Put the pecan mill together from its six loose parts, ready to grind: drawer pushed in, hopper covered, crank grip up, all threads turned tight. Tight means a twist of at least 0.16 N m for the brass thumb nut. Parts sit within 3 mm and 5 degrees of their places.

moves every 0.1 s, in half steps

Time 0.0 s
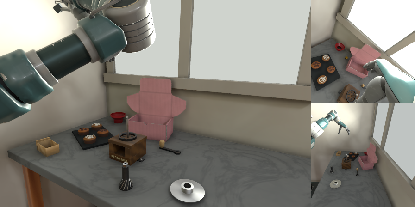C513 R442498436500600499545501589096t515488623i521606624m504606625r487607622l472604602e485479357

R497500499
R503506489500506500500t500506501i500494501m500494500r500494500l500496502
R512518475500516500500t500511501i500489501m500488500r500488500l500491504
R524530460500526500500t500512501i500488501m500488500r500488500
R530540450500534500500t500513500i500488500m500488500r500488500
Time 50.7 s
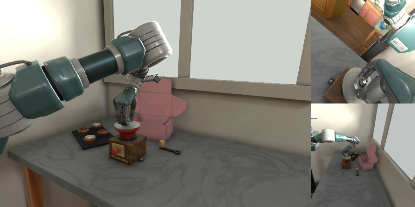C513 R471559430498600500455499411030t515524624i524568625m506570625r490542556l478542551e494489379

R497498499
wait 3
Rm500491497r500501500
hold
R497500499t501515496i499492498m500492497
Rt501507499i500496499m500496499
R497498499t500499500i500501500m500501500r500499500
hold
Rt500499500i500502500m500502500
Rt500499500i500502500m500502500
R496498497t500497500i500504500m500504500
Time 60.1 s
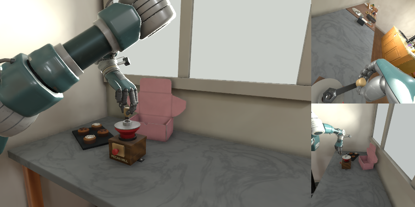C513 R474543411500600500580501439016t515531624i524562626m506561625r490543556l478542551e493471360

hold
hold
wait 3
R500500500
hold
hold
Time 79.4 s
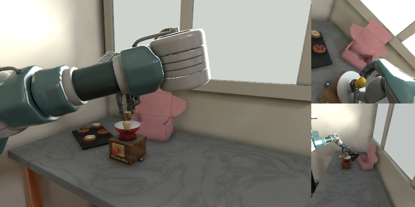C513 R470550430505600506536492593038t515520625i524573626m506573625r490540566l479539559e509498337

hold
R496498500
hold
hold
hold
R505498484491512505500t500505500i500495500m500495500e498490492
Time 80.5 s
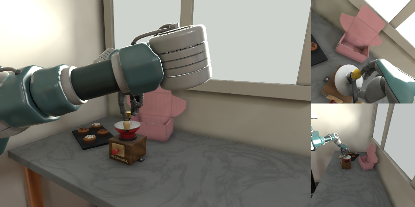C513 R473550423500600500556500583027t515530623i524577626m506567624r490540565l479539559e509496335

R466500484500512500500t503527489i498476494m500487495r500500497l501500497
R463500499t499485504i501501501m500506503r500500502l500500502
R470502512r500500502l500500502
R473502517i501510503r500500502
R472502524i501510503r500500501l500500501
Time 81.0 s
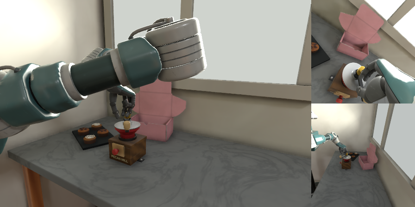C513 R466550421500600500561500579021t515527624i523561624m505565625r490540565l479539559e508493341

R470502532i501510502
R475504538i501510501m502507501e489482535
R486506537i501504500m502511503e492490527
R504506532i500498500m502514505
R516506525m502514505
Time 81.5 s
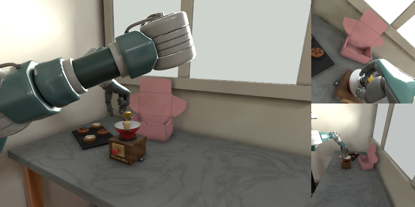C513 R461550429500600500560500580029t515525624i524572626m507565624r490540566l479539560e505489351

R526504511m501511503
R525500496i500498499
R521498484m500501500
R520498478m499498500
R521500475m499495499
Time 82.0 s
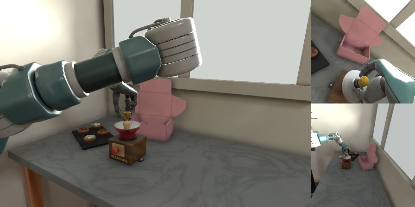C513 R468550429499600501560500580034t515525624i525570625m508578627r490540566l479539560e507492345

R522500470i499499500m499492499
R517502468i498494499m499492498
R507502467i497490499m499494499
R493502470i497486498m500497499
R480500475i498485498m500499500
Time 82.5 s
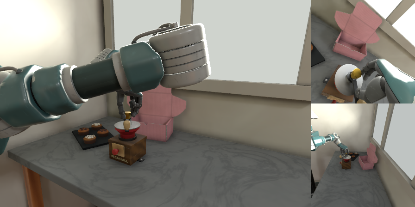C513 R473550422500600501561500579032t515525624i523575626m506568625r490540566l479539560e509496336

R470500487i499486498
R468500499
R468500513e494482526
R468500522i501502500
R470500525i502505501
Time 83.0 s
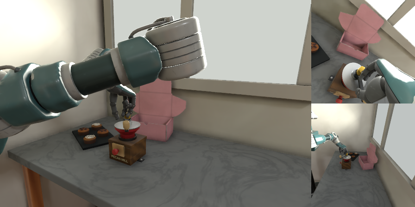C513 R466550422500600500561500579023t515525624i522559623m505566625r490540566l479539560e507492341

R468502529i502507502m501502500
R469504535i502508502m503505501
R480506538m503511503
R501508536i500503500m502513505
R516506525m502513505
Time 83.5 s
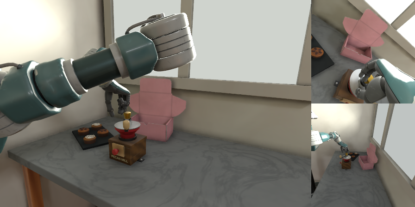C513 R461550430500600500560500580028t515525624i524568625m507567625r490540566l479539560e505490351

R524502510m501508502
R522498495m500504501
R521498484m499501500
R523498479m499497499
R522500474m498494499
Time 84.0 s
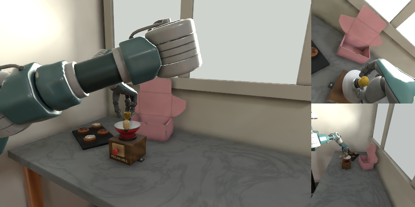C513 R468550429499600501560500580034t515525624i524570625m508578627r490540566l479539560e507493345

R521500471i499498500m499492498
R514500467i498494499m499492498
R508502468i497489499
R493502470i497486498e499502478
R480500475i498485498
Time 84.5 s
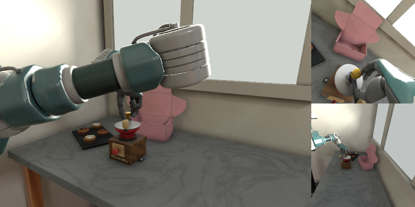C513 R473550422500600501561500579032t515525624i523575626m506568625r490540566l479539560e509496336

R470500487i499486497
R468498499
R468500513i501499500
R469500519i502503501
R471500522i502505502
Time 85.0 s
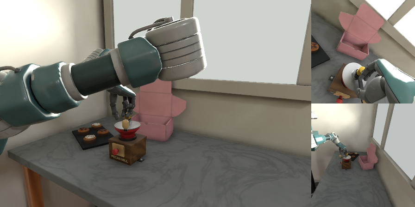C513 R466550422500600500561500579023t515525624i522559623m505567625r490540566l479539560e507493341

R469502531i502507502m501502501
R470504537i501507502m503505502
R481506537498498501500m503510504
R502508533m502514505
R517506527m502514505
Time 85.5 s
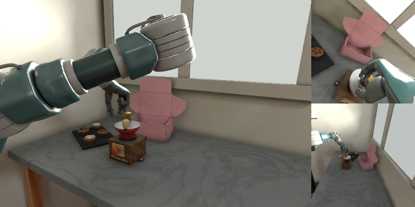C513 R461550430500600500561500579027t515525624i524568626m507566625r490540566l479539560e505490351

R527502517m501509502
R530498509
R528498496m499496499
R526498486m498494498e508508464
R517498486
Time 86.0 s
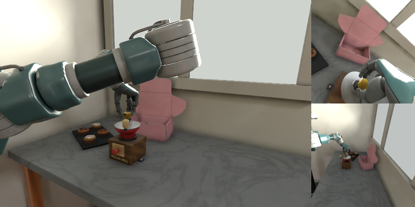C513 R469551431500600500561500579030t515525624i524568626m507571626r490540566l479539560e507492346

hold
Rm500499500
R496500500
hold
hold
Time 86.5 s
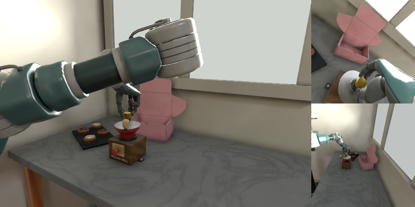C513 R470551430500600500561500579029t515525624i524568626m506569625r490540566l479539560e507492345

R511498487
R523500476
R519500464
R503500460i499499499
R481498465
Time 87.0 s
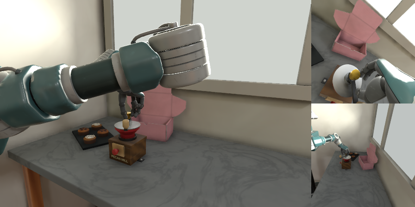C513 R474551423500600500561500579029t515525624i524568625m506569625r490540566l479539560e509496337

R468498474
R466498487
R466500500
R464500513
R462500523i502500500
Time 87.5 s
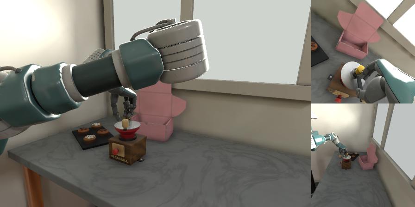C513 R468550420500600500561500579027t515525624i522564624m506568625r490540566l479539560e508494340

R465500528i502504501e492480536
R470502532i503506502
R476506536i502505501m501506502
R486508537i500502500m502510504
R502508533i499500500m502513505
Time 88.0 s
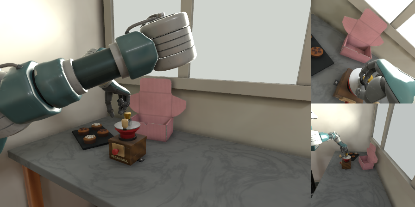C513 R461550429500600500561499579025t515525624i524569625m506561623r490540566l479539560e505489350

R516506525m502514505
R526504511m501512503
R525500496m500504501
R524498485m499500500
R523498479m499496499
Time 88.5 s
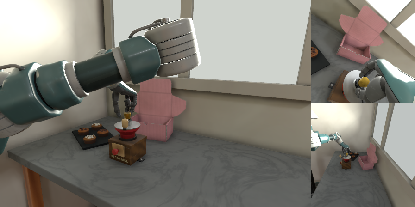C513 R467551430500600500561500580033t515525624i524569625m508577627r490540566l479539560e507492347

R522500474m499493498
R521502471m499492498
R514502467i498494499m499492498
R507502467i498490498
R493500470i498486498m500499500
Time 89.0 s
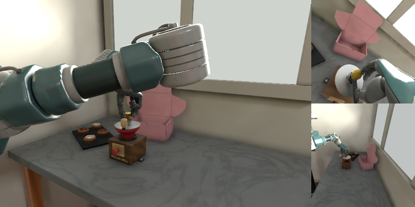C513 R473551423500600501561500579032t515525624i524576626m506567625r490540566l479539560e509496338

R480500475i498485498
R470500487i499486498e496490502
R466500500i500491498
R465500512
R468500520i501501500
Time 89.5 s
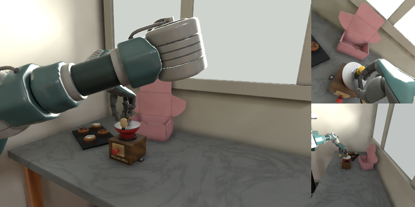C513 R467551421500600500561500579023t515525624i522559623m505567625r490540566l479539560e508493340

R472500524i501504501
R469500531i501507501
R468502538i501508502m502506501
R478506539m502510503
R501508536i500503501m502513505
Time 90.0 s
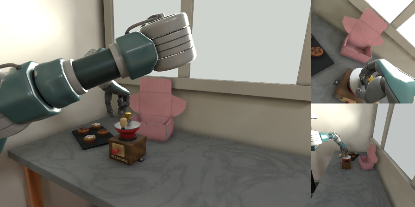C513 R461550429501600500561500579025t515525624i524567625m506563623r490540566l479539560e505489350

R517506527m502513504
R527502517m502509502
R530498509
R529498495m499497500
R526498486m498494499
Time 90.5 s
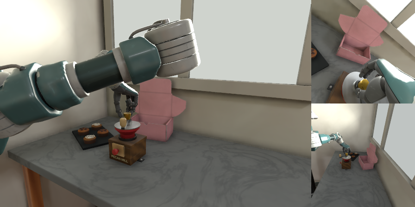C513 R469551431500600500561500579031t515525624i523568625m507573626r490540566l479539560e506492348

R517498486
hold
hold
hold
hold
Rt500502500i500497500m500497500
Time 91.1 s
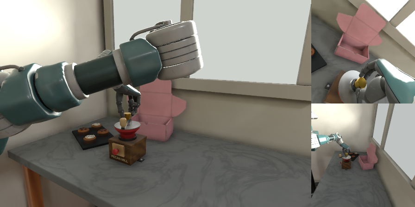C513 R470551430500600500561500579029t515525624i524568625m506569625r490540566l479539560e507493345

Rt500504500i500495500m500495500
Rt500504500i500495500m500495500
Rt499500500i500499500m500499500
Rt501513496i499493498m500494497r500500499l500500499
Rt502527490i498487495m500487494r500500497l501500497
R496500497500502500500t504535485i497482493m499483492
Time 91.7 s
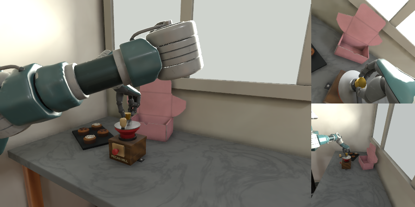C513 R470551430500600500561500579022t515528624i524565625m506565625r490540565l479539558e507493345

R497498499500516500500r500500497l501501497e495488512
R497498499500532500500i498481494m499482492r500500497l501500497
R497498499500546500500l500500498
R497498499500554500500r500500497l500500498
R496498500500558500500
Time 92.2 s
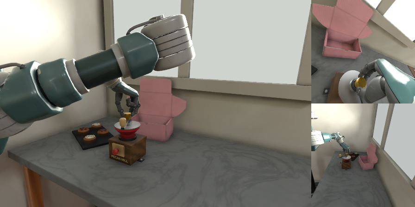C513 R470551430500600500584500554021t515529624i525564625m506565625r491540560l479540554e504489353

R496498500500558500500r500501497l500501498e478480555
R496498497500558500500
R496498497500558500500
R495498498500558500500r499501499l500501499e470476546
R495498498500558500500e464466542
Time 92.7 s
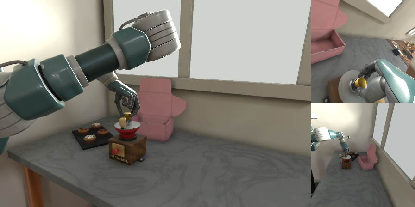C513 R470551430500600501600500510021t515529624i525564625m506565625r490541557l479541552e498484367

R495498498500558500500e462462539
R495498498498560501500t505533486r500501499l500501499e464468535
R496498497498560501500
R496498497500558500500
R496498497500558500500e485500526
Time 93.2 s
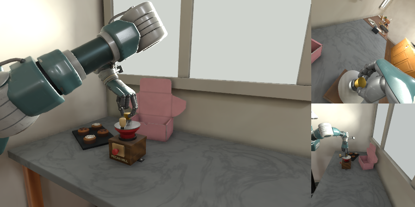C513 R471551430501600500591499458020t514529624i526564625m506565625r490542556l478542551e490478376

R496500497501558502500t507533486i495482493r500501500e474484523
R495498496501558502500
R495498496501556502500
R494500497499544503500t511533485
R494498497498530501500e496502509
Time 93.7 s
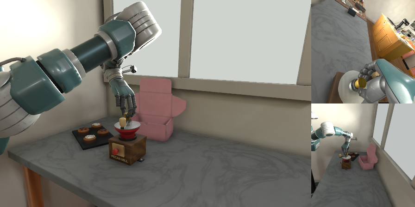C513 R471551431501600500559500420020t510530623i526563625m506565625r490543556l478542551e486477380

R496498497500486500500
Rt514534485i495482493
hold
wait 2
Rt506518495i498490497m500492497
R496500497t501500500i501500500m500499500
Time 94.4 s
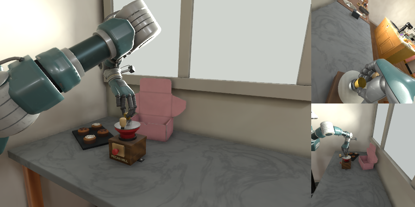C513 R471551431501600500566500425021t513529624i524565625m506564625r490543556l478542551e486476380

Rt500499500i500501500m500501500
Rt500499500i500502500m500502500
Rt500499500i499502500m500502500
Rt500498500i500502500m500503500
Rt501492500i499508500m500508500r500498503l501498502
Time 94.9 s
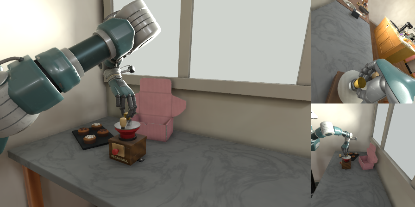C513 R471551430500600500566500425029t513525624i524568626m506568625r490543556l478542551e486476380

Rt502497500i500504500m500504500r500497504l500499503
R497480499t502496500i499505500m500505500r500498506l501498506
R496452497t501493500i500508500m500508500r500500504l500499504
R489426483t501487500i500513500m500514500r500500503e485456472
R480414463t500485500i500514500m500515500r500500502l500500502e479440457
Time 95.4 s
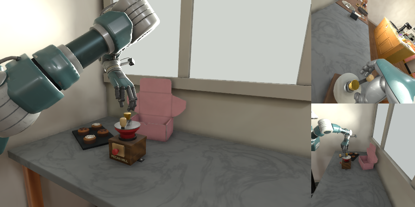C513 R470541428500600500566500425056t515512624i524583626m506583625r490540563l478540557e485472377

R473418451m500509500r500500502e485448451
R473432451r500500502e489458454
R483458468500500500500r500500502l500500501e489470467
R491482487
hold
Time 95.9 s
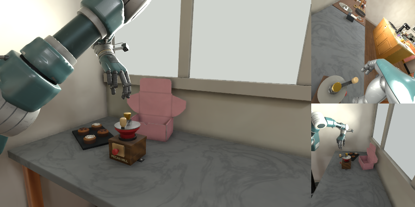C513 R466529420501600501566500425070t514504624i524589626m506589625r490540566l478540559e481462367

Rl501500501
hold
hold
hold
hold
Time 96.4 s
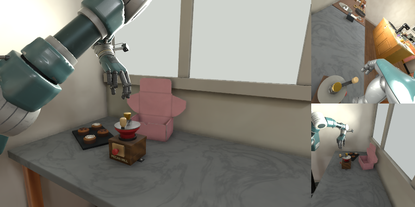C513 R466529420501600501566500425070t514504624i524589626m506589625r490540566l479540559e481462367

hold
hold
hold
hold
hold
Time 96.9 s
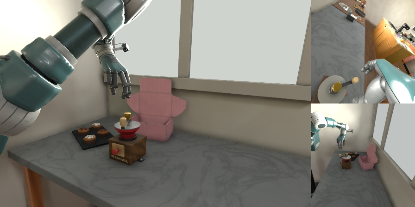C513 R466529420501600501566500425070t514504624i524589626m506589625r490540566l479540560e481462367

done
